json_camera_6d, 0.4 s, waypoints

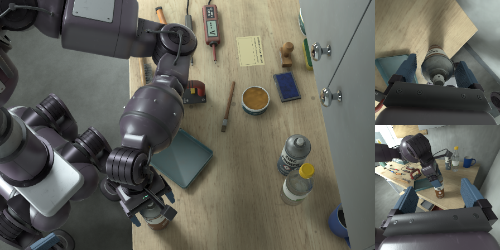R -242 269 892, 79 -55 28, 61 69 -39, 94. L -83 190 1049, 22 61 76, -82 54 -19, 84. Camera 1175, -5 -40 -91
{"right": {"position": [-0.242, 0.269, 0.892], "rotation": [-0.022, -0.473, -0.881, 0.614, 0.689, -0.386], "gripper": 0.094}, "left": {"position": [-0.083, 0.190, 1.049], "rotation": [0.524, 0.580, -0.623, -0.822, 0.537, -0.191], "gripper": 0.084}}

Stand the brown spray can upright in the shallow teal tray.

{"right": {"position": [-0.242, 0.269, 0.893], "rotation": [-0.022, -0.473, -0.881, 0.614, 0.689, -0.385], "gripper": 0.094}, "left": {"position": [-0.083, 0.190, 1.049], "rotation": [0.531, 0.576, -0.622, -0.817, 0.543, -0.195], "gripper": 0.049}}
